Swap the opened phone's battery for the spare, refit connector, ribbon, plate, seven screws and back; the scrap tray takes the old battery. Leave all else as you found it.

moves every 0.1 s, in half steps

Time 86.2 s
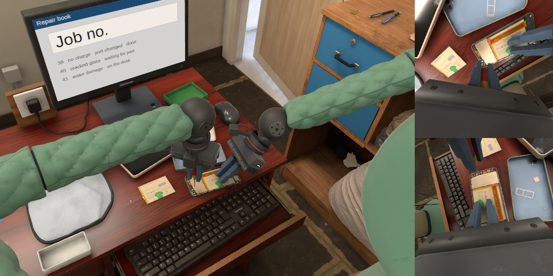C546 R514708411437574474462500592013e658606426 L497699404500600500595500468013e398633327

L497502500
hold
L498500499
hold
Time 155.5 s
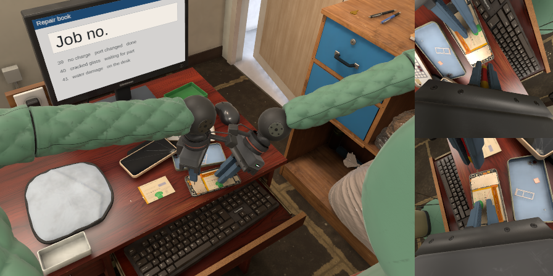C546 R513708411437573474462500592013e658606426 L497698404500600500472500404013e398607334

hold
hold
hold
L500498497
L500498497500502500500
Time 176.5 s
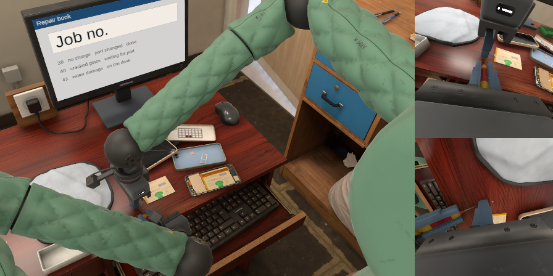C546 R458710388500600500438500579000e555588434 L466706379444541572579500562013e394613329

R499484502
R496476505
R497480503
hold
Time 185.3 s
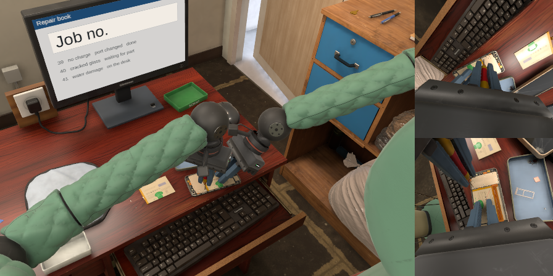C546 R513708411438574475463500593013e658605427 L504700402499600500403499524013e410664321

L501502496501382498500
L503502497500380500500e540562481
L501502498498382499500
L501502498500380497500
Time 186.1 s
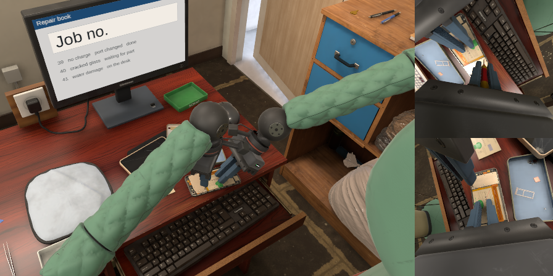C546 R513708411438574475462500593013e657605427 L504700402500600500471500404013e426688313

L500490497500522500500e467458519
L500492497500558500500e458446522
L500496497500578500500e460448521
L500498497498594499500
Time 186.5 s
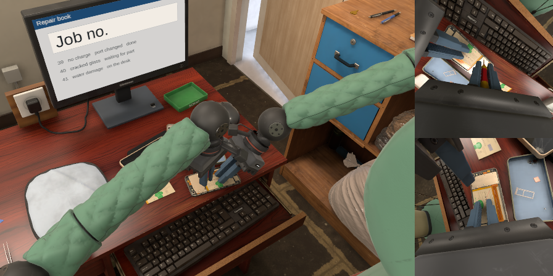C546 R513708411438574475463500593013e658605427 L504699401499600500433500426013e419679316

L498496499498610499500
L500496500501614498500
L500498497501618498500
L498498496500618500500e470436522
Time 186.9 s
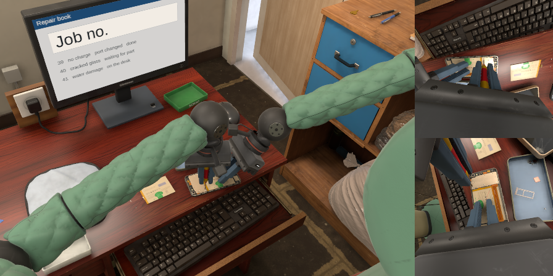C546 R513708411438574475463500593013e658605427 L504699402500600500401500490013e411667320

L500496497500616500500
L500496500500616500500
L498498499500620500500
L498496499500618500500
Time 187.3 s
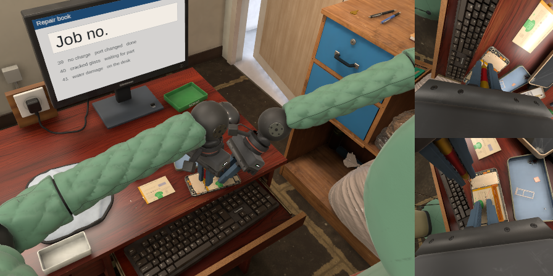C546 R513708411438574475463500593013e658605427 L504699402500600500435500576013e406655324

L498496499500620500500
L498496499500620500500
L500498497500618500500
L500496497501618498500e491452516
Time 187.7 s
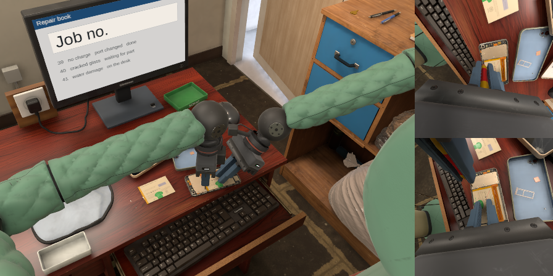C546 R513708411438574475463500593013e658605427 L504699402500600500516500599013e403645327

L500496497501618498500
L498496499500616500500
L500498497500614500500
L500496500500614500500
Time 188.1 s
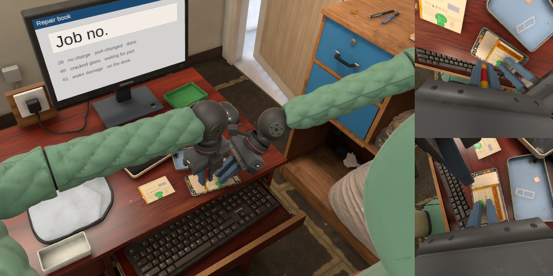C546 R513708411438574475463500593013e658605427 L504699402501600500584500554013e401635330

L501498498501612498500
L501498498501612498500
L500496497503610500500e501464514
L500496497502582501500
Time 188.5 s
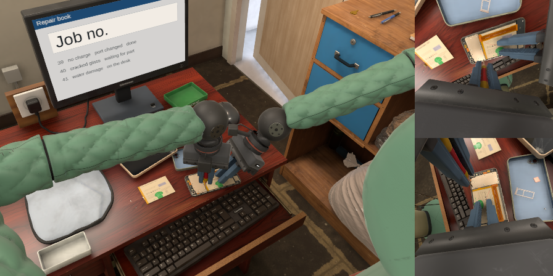C546 R513708411438574475463500593013e658605427 L504699402501600500597500477013e400627332

L500498497500542500500
L500502497500510500500
L498502499
hold
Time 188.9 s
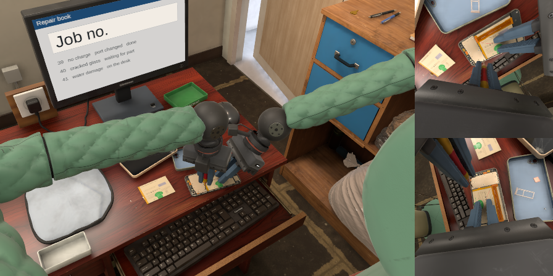C546 R513708411438574475463500593013e658605426 L504700402500600500595500468013e400625333

L500500497499500502500
hold
hold
hold
L500496497501500498500
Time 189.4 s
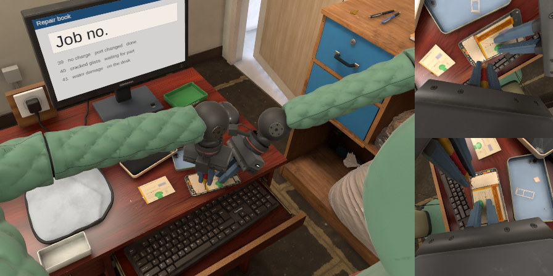C546 R513708411438574475463500593013e658605427 L504700402499600500595500468013e401625333

L500494497
hold
hold
L498500499
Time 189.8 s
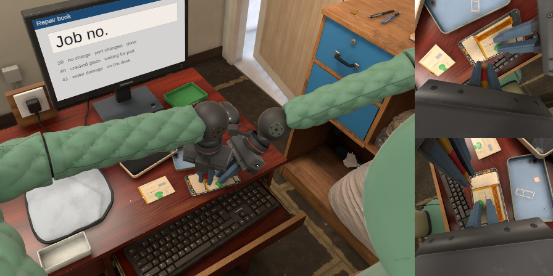C546 R513708411438574475463500593013e658605426 L504700402500600500595500468013e400625333

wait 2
L500500497
hold
L500498497499500502500
hold
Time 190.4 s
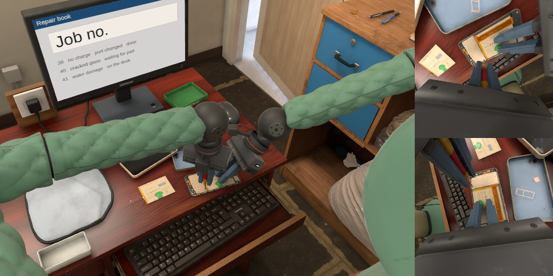C546 R513708411438574475463500593013e658605427 L504700402500600500595500468013e400625333

L500498497500500500500
hold
hold
hold
L500496497
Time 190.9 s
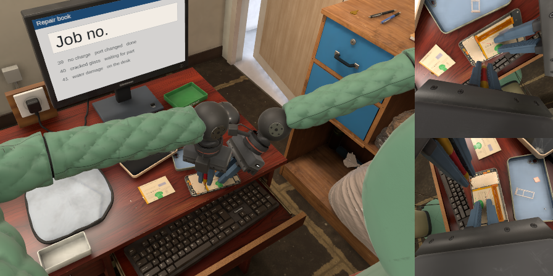C546 R513708411438574475462500593013e658605426 L504700402500600500595501468013e400625333

L500494497500500497500
hold
hold
L500500497
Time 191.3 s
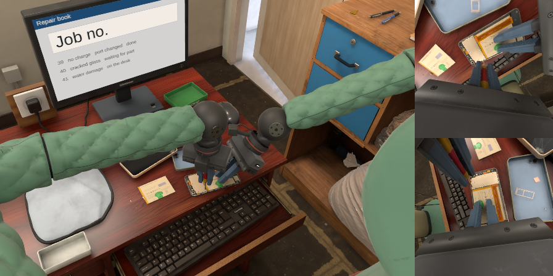C546 R513708411438574475462500593013e658605426 L504700402501600500595499468013e400626332

L500500497500500503500
L501500498
L500498500
hold
hold
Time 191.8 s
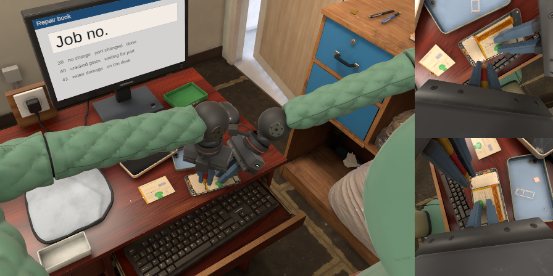C546 R513708411438574475463500593013e658605427 L504700402500600500595500468013e401625333

hold
hold
L500500497
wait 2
L500498497
L500496497500500497500
hold
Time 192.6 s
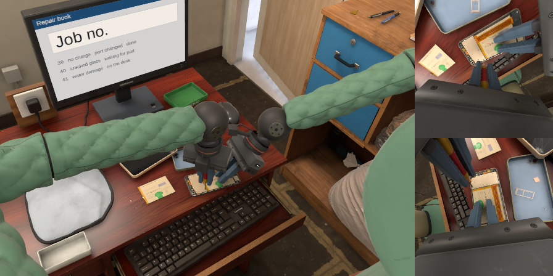C546 R513708411438574475462500593013e658605427 L504700402500600500595500468013e400626333

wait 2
L500500497
L500500497500500503500
L498500499
hold
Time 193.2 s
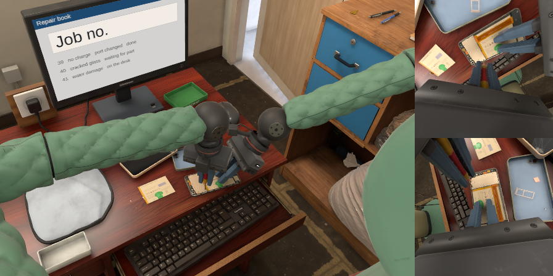C546 R513708411438574475463500593013e658605427 L504700402499600500595501468013e401625333

hold
hold
L500498497501500498500
L500496497
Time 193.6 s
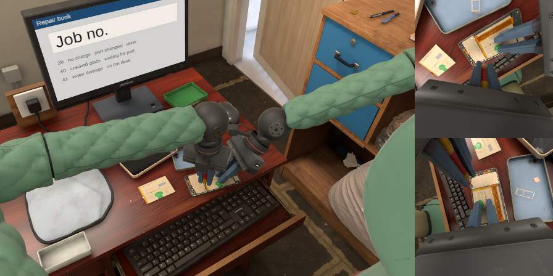C546 R513708411438574475463500593013e658605427 L504700402500600500595500468013e400625333

hold
hold
L498498499
L498500499
L500500497
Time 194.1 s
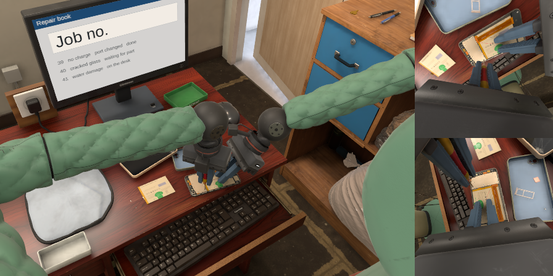C546 R513708411438574475463500593013e658605427 L504700402500600500595500468013e400626333

hold
L501500498499500502500
hold
hold
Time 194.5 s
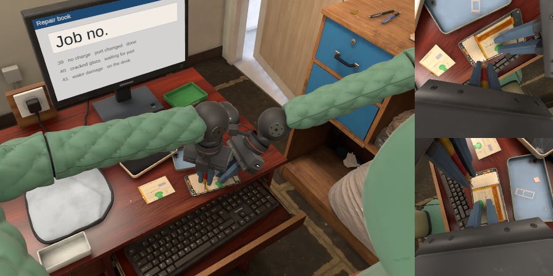C546 R513708411438574475463500593013e658605426 L504700402499600500595501468013e401625333

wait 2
L500496497501500498500
L500494497500500497500
L500492497
L500492497500500500500
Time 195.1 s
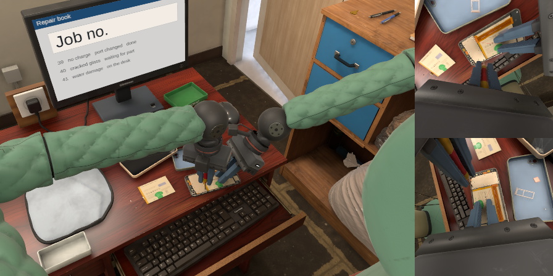C546 R513708411438574475463500593013e658605426 L504700402500600499595499468013e400626333

hold
hold
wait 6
L500500497
L498502499
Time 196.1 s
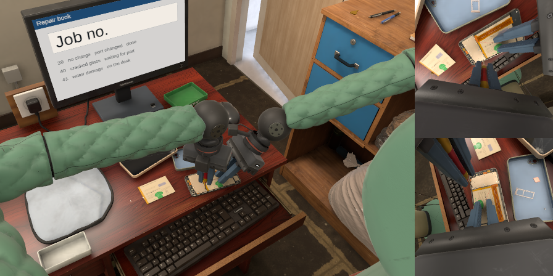C546 R513708411438574475463500593013e658605427 L504700402500600500595500468013e400625333

L498502499
L500500497
L500500497502500501500
hold
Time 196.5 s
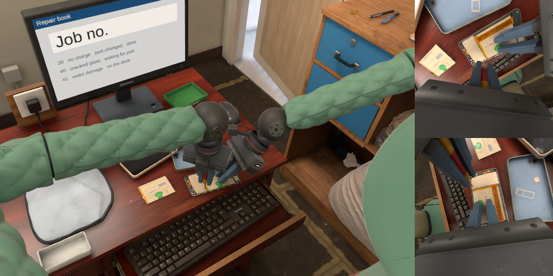C546 R513708411438574475463500593013e658605426 L504700402499600500595501468013e400626333

hold
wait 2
L500496497
L500494497500500497500
hold
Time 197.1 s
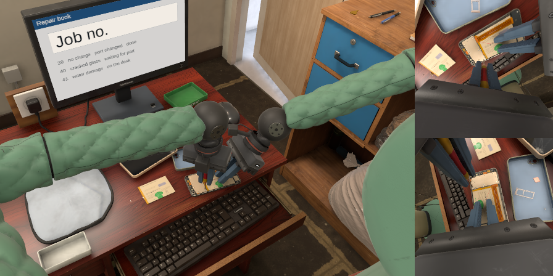C546 R513708411438574475463500593013e658605427 L504700402500600500595500468013e400626333

L500498497
hold
L501500498502500501500
hold
L500500497
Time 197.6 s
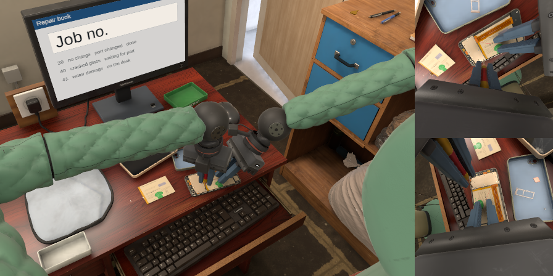C546 R513708411438574475463500593013e658605426 L504700402500600501595500468013e400626333

hold
L500500497
L500500497499500502500
hold
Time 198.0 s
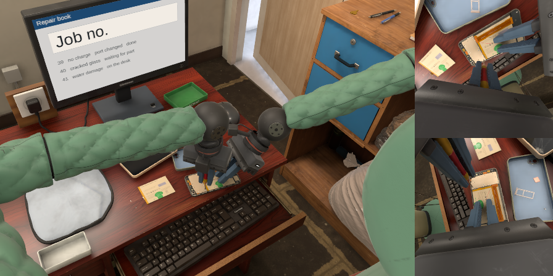C546 R513708411438574475463500593013e658605427 L504700402500600500595501468013e401626333

R501508496
hold
hold
L500498497500500497500
L500496497
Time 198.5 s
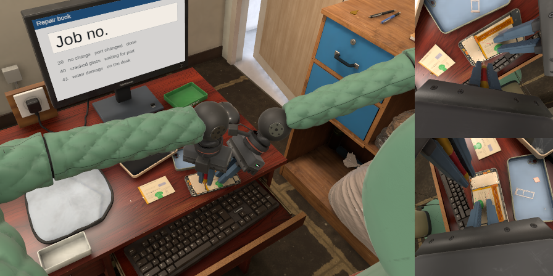C546 R513708411438574475462500593013e658605426 L504700402500600500595500468013e400626333

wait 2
L500498497
L500500497
L500500497502500501500
hold
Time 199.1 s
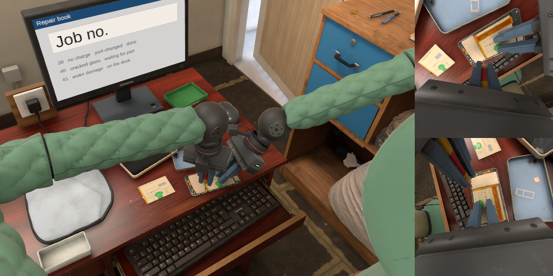C546 R513708411438574475462500593013e658605426 L504700402500600501595500468013e400626333

hold
L498500499
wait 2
L500498497
L500496497498500499500
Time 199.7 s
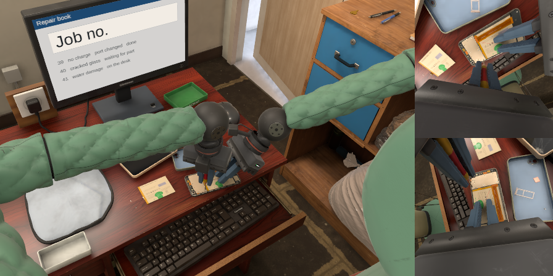C546 R513708411438574475462500593013e658605426 L504700402500600501595500468013e400626333

hold
hold
L498498499502500501500
hold
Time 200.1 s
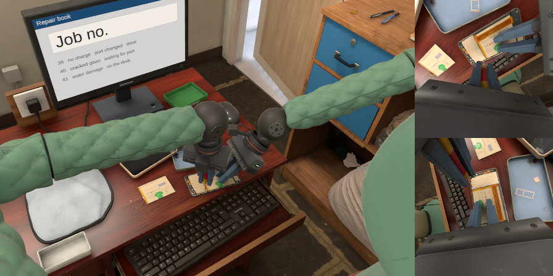C546 R513708411438574475462500593013e658605426 L504700402500600500595500468013e400626333

L500500497
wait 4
L500498497
L500494497
hold
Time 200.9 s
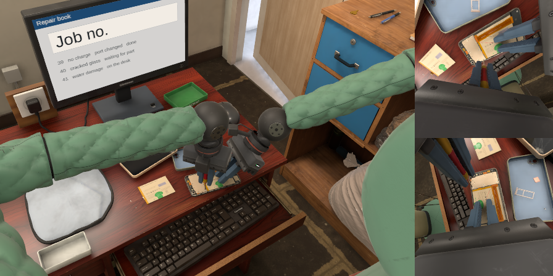C546 R513708411438574475462500593013e658605426 L504700402500600500595500468013e400626333

L498492499
hold
hold
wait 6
L501500498
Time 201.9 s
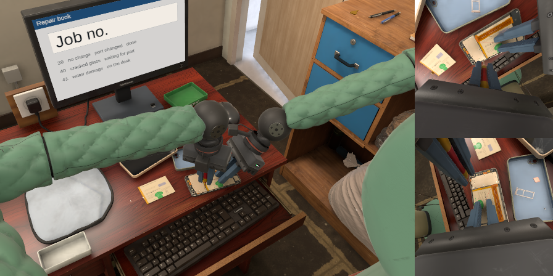C546 R513708411438574475462500593013e658605426 L504699402500600500595500468013e400625333

L501502498
L498502499
L498502499
hold
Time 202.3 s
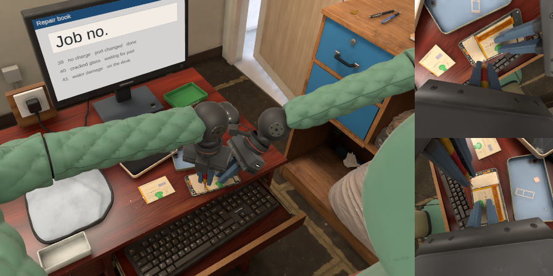C546 R513708411438574475462500593013e658605426 L504700402500600500595500468013e400626333

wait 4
L500496497
L500494497
hold
L500498497
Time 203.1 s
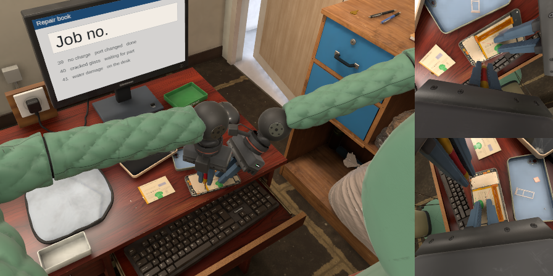C546 R513708411438574475462500593013e658605426 L504700402500600500595500468013e400626333

hold
L500500497
hold
L500500497
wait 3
L500498497
L500496497
hold
hold
L500498497
L500500497
hold
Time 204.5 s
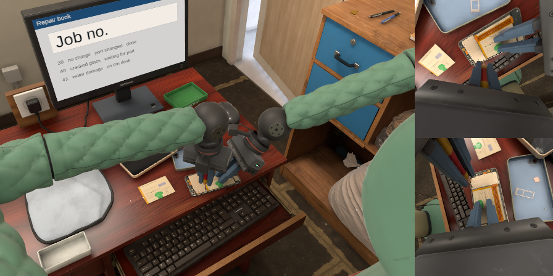C546 R513708411438574475462500593013e658605426 L504700401500600500595500468013e400626333

L500500497
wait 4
L500502497500454500500
L498504499500408500500
L498504499500390500500e507540492
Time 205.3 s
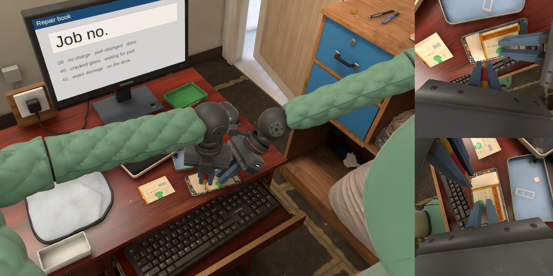C546 R513708411438574475462500593013e658605426 L504700401500600500600500499013e401629332

L498504499500386500500
L500504497500386500500
L500504497501384498500
L498504496501380498500
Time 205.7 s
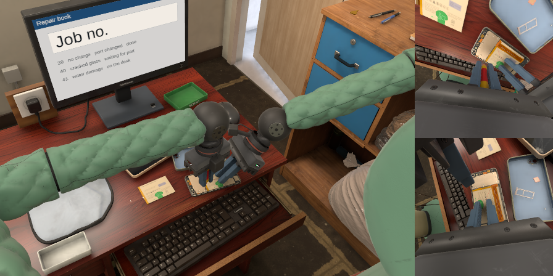C546 R513708411438574475462500593013e658605426 L504700401500600500568500573013e401637329

L498504496500380500500e510548488
L500504497500380500500
L500504497500380500500
L500504497498382499500
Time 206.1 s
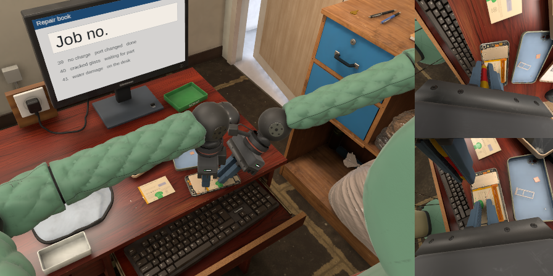C546 R513708411438574475463500593013e658605426 L504700401499600500488500599013e403647326

L500504497498380499500
L500504497500382500500e519554484
L500504497501382498500
L500504497501380498500
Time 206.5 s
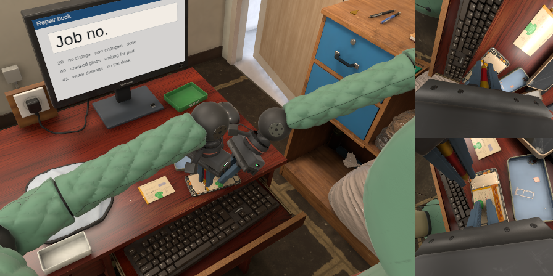C546 R513708411438574475463500593013e658605426 L504700401500600500417500556013e407658323

L500504497500380500500
L500504497500380500500
L500504497500380500500e534560482
L500504497500382500500
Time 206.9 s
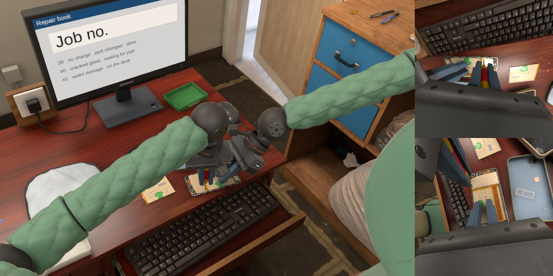C546 R513708411438574475463500593013e658605426 L504700401499600500404500473013e413670319

L500504497500380500500
L500504497501382498500
L500504497501384498500e550562479
L500500497500420500500e529532491
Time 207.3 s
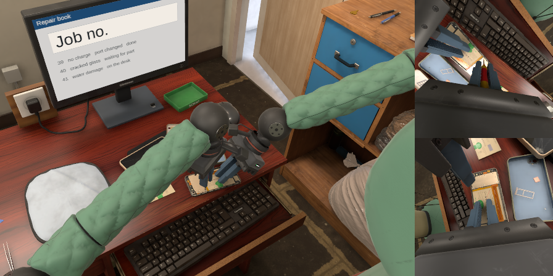C546 R513708411438574475463500593013e658605426 L504700401500600501457500410013e422683314

L500494497e503498505
L500494497498516499500e472460518
L500494497498554499500
L498494499500574500500
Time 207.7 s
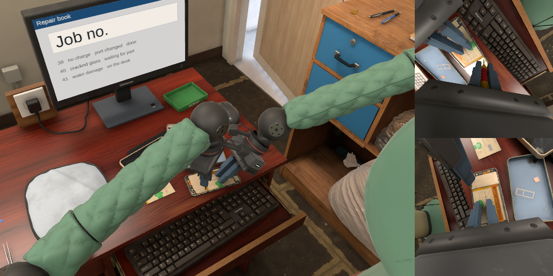C546 R513708411438574475463500593013e658605426 L504700401500600500454500411013e418678316

L500496497500588500500
L498496499500604500500e466442521
L498496499501614498500
L498496499500614497500
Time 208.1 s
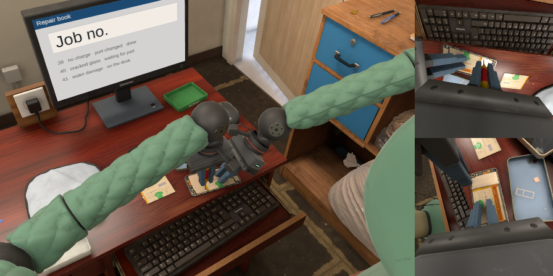C546 R513708411438574475463500593013e658605426 L504699401499600500411500455013e411667320

L500498497498618499500
L500496497500618500500e478440523
L498496499500616500500
L498496499500618500500
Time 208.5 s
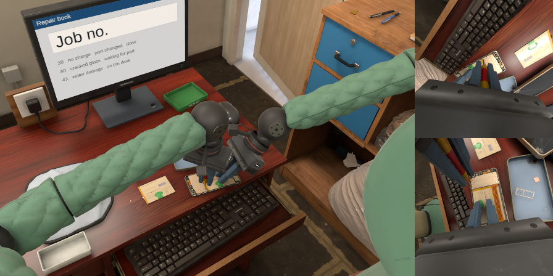C546 R513708411438574475463500593013e658605426 L504699401500600500412500547013e406655324

L498498499500618500500
L498498499501620498500
L500498497501618498500
L500496497500616500500e490452518
